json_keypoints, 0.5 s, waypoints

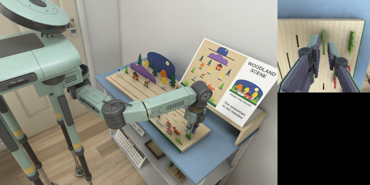R 570 -501 88, 0 0 -100, -100 1 0, 13. Base. Camera 3 -839 824, 46 62 -63, 81 -59 1
{"arm": {"points": [570.3, -501.7, 207.8, 586.5, -501.6, 87.8, 553.5, -501.3, 87.9]}, "base": [0.0, 0.0, 0.000]}

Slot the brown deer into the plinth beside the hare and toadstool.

{"arm": {"points": [584.3, -437.2, 273.3, 606.3, -436.9, 153.3, 562.3, -437.0, 153.3]}, "base": [-0.1, 0.0, 0.000]}
